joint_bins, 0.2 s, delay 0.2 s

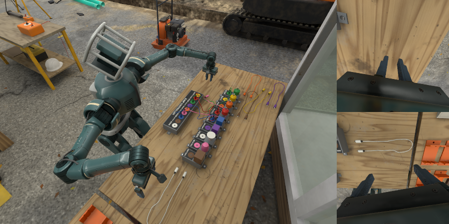R joints 132 75 -111 96 -78 108 -159, 399 -442 235, 0 0 -100, 0 -100 0, 110. L joints 94 64 -101 62 91 -83 -109, 506 542 59, 2 7 -100, -95 30 0, 26. Torso joints 372. Base. Camera 607 -685 988, -24 63 -74, 95 31 -4

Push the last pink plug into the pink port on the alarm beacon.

128 128 128 128 128 128 128 255 153 136 120 173 101 119 138 72 128 128 128 128
